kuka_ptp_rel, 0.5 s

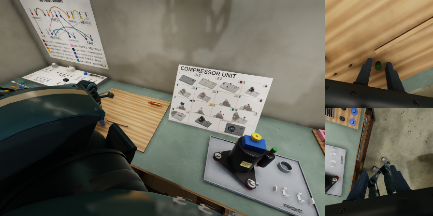R joints 114 74 -99 119 -77 100 80, 366 -329 278, -1 0 -100, -57 -82 1, 48. L joints 106 118 -125 90 -97 69 -41, 174 644 28, 1 0 -100, -29 -96 0, 30. Torso joints 478. Base. Head 48 41. Camera 85 63 554, 50 56 -66, 75 -67 0

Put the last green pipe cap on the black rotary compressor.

L: PTP_REL {A1 0.19, A2 0.11, A3 -0.10, A4 0.11, A5 -0.12, A6 0.11, A7 0.04}
L: GRIP(0.0)
